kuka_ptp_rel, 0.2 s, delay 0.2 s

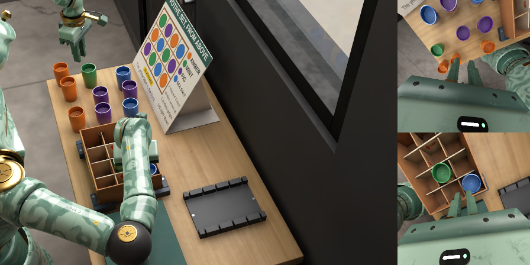R joints 103 58 -82 129 -118 90 -24, 468 -167 119, 13 30 -95, 93 -37 1, 13. L joints 135 56 -99 119 149 -116 54, 461 243 215, 0 0 -100, -73 -68 0, 20. Torso joints 168. Base. Camera 132 -1102 1258, 34 61 -71, 88 -47 2

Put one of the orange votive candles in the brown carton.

R: PTP_REL {A1 2.38, A2 6.13, A3 -1.59, A4 1.79, A5 -0.27, A6 5.56, A7 -9.61}
R: GRIP(40.3)
L: PTP_REL {A1 -4.15, A2 -3.10, A3 -0.90, A4 4.26, A5 -7.19, A6 5.39, A7 4.95}
